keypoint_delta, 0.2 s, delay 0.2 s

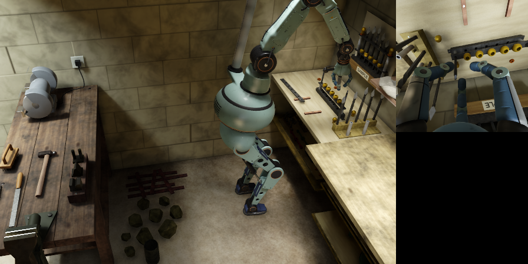R 788 1062 1765, 15 99 8, 46 -14 87, 35, tips 0 -26 147, 22 13 146, -22 13 146. Base. Camera 1963, 0 62 79, 100 0 0

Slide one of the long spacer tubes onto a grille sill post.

R476448409507501515511496501t500500500i500500500m500500500
